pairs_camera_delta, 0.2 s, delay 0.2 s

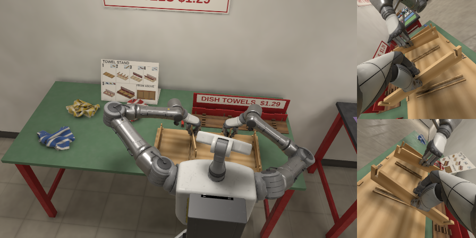R 300 103 1667, -1 71 70, -97 -18 17, 3, tips 17 40 134, 25 59 136, 7 59 136, -11 58 131. L 86 88 1680, -1 71 70, -100 2 -4, 3, tips 17 -40 134, 25 -59 136, 7 -59 136, -11 -58 131. Base. Camera 1363, 1 -72 -70

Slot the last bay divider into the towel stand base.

R: position x=-27 y=+31 z=+0 rotation rx=+0.0 ry=-5.8 rz=-5.5 grip=-3 thumb thumb_x=+2 thumb_y=+15 thumb_z=-5 index index_x=-1 index_y=-8 index_z=-3 middle middle_x=+0 middle_y=-4 middle_z=-1 ring ring_x=+0 ring_y=-3 ring_z=+0 | L: position x=-12 y=+33 z=-1 rotation rx=-0.5 ry=+5.9 rz=+5.7 grip=-3 thumb thumb_x=+1 thumb_y=-15 thumb_z=-6 index index_x=-2 index_y=+9 index_z=-3 middle middle_x=-1 middle_y=+3 middle_z=-1 ring ring_x=+0 ring_y=+3 ring_z=-1 | base forward=+0 left=+0 turn_left=+0.0
